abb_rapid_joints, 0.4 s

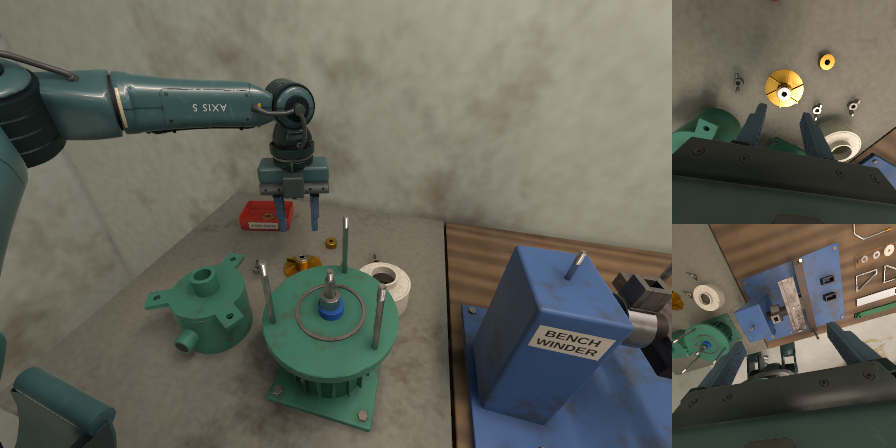R joints 152 29 -123 76 -41 107 -142, 423 -201 381, 0 0 -100, 0 -100 0, 110. L joints 118 45 -117 90 -71 84 -116, 502 256 114, 0 0 -100, 41 -91 0, 46. Torso joints 292. Base. Head 21 34. Camera 112 32 418, 77 30 -57, 36 -93 0
T_ROB_R: MoveAbsJ [151.7,29.1,-122.9,75.6,-41.2,106.9,-141.9], vmax, fine, tool0;
T_ROB_R: g_MoveTo 110.0;
T_ROB_L: MoveAbsJ [117.6,44.6,-116.6,90.1,-70.6,83.8,-115.6], vmax, fine, tool0;
T_ROB_L: g_MoveTo 46.2;
Set_torso [291.9];
Set_base [0.0,0.0,0.0];
Set_head [21.2,34.4];

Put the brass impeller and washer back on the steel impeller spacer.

T_ROB_R: MoveAbsJ [151.7,29.2,-122.9,75.7,-41.2,106.9,-141.9], vmax, fine, tool0;
T_ROB_L: MoveAbsJ [112.9,44.8,-119.1,91.0,-73.8,77.1,-112.2], vmax, fine, tool0;
Set_base [0.1,0.1,0.0];
